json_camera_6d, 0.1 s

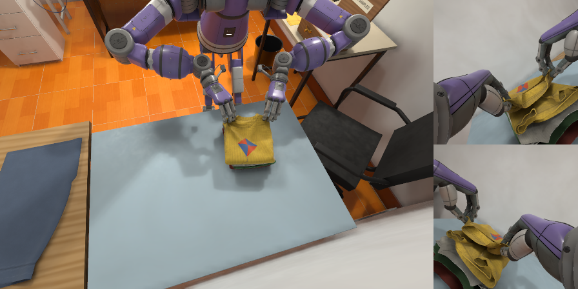R 53 -104 779, 31 82 49, 36 38 -85, 2, tips 15 41 123, 21 58 125, 5 58 125, -13 53 121. L 191 -107 788, -22 88 43, 10 -42 90, 0, tips 16 -42 123, 21 -57 125, 4 -56 124, -13 -52 122. Base. Camera 758, 4 -48 -88
{"right": {"position": [0.053, -0.104, 0.779], "rotation": [0.881, -0.439, 0.178, 0.360, 0.377, -0.854], "gripper": 0.002, "thumb": [0.015, 0.041, 0.123], "index": [0.021, 0.058, 0.125], "middle": [0.005, 0.058, 0.125], "ring": [-0.013, 0.053, 0.121]}, "left": {"position": [0.191, -0.107, 0.788], "rotation": [-0.971, -0.237, -0.006, 0.098, -0.422, 0.901], "gripper": 0.000, "thumb": [0.016, -0.042, 0.123], "index": [0.021, -0.057, 0.125], "middle": [0.004, -0.056, 0.124], "ring": [-0.013, -0.052, 0.122]}, "base": [0.000, 0.000, 0.000]}

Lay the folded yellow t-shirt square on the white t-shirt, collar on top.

{"right": {"position": [0.053, -0.104, 0.781], "rotation": [0.880, -0.437, 0.183, 0.362, 0.371, -0.855], "gripper": 0.000, "thumb": [0.016, 0.047, 0.121], "index": [0.020, 0.052, 0.123], "middle": [0.005, 0.055, 0.124], "ring": [-0.013, 0.053, 0.121]}, "left": {"position": [0.190, -0.108, 0.790], "rotation": [-0.971, -0.240, -0.010, 0.094, -0.416, 0.905], "gripper": 0.001, "thumb": [0.016, -0.048, 0.121], "index": [0.020, -0.052, 0.123], "middle": [0.004, -0.054, 0.124], "ring": [-0.013, -0.052, 0.122]}, "base": [0.000, 0.000, 0.000]}
